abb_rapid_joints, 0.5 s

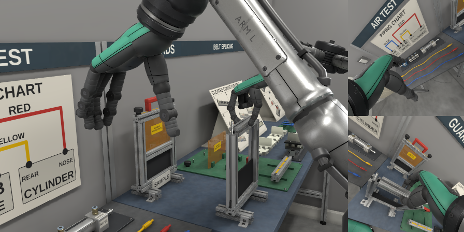R joints 108 44 -85 130 68 -90 88, 409 -53 253, 3 5 -100, 100 -2 3, 23, tips 15 27 124, 24 65 125, 6 65 125, -10 40 60, -21 39 54. L joints 10 77 40 110 83 -102 12, 380 460 360, 0 0 -100, -100 0 0, 96, tips 15 12 123, 21 -106 124, 4 -106 125, -13 -107 122, -28 -104 102. Torso joints 298. Base. Camera 105 806 465, 51 -83 -21, -85 -52 -2
T_ROB_R: MoveAbsJ [107.7,43.5,-85.2,129.9,68.3,-90.1,87.6], vmax, fine, tool0;
T_ROB_R: g_MoveTo 22.9;
T_ROB_R: Set_thumb [14.9,27.0,124.1];
T_ROB_R: Set_index [23.6,64.6,125.3];
T_ROB_R: Set_middle [6.1,65.2,124.7];
T_ROB_R: Set_ring [-9.7,40.1,60.1];
T_ROB_R: Set_little [-21.0,39.3,54.3];
T_ROB_L: MoveAbsJ [10.3,77.5,40.3,109.6,82.7,-101.9,11.5], vmax, fine, tool0;
T_ROB_L: g_MoveTo 96.0;
T_ROB_L: Set_thumb [15.0,12.0,123.1];
T_ROB_L: Set_index [21.1,-105.7,124.2];
T_ROB_L: Set_middle [4.0,-106.2,125.3];
T_ROB_L: Set_ring [-12.6,-106.9,121.5];
T_ROB_L: Set_little [-28.1,-104.4,102.2];
Set_torso [297.7];
Set_base [0.0,0.0,0.0];

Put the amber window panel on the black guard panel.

T_ROB_R: MoveAbsJ [105.4,55.7,-84.6,124.1,67.7,-82.9,70.2], vmax, fine, tool0;
T_ROB_R: g_MoveTo 25.8;
T_ROB_R: Set_thumb [15.1,26.9,123.2];
T_ROB_R: Set_index [23.4,67.1,125.2];
T_ROB_R: Set_middle [5.9,67.3,124.7];
T_ROB_R: Set_ring [-9.6,39.8,66.1];
T_ROB_R: Set_little [-21.1,39.1,59.7];
T_ROB_L: MoveAbsJ [10.6,78.0,40.4,109.2,83.2,-102.0,11.5], vmax, fine, tool0;
Set_torso [294.0];
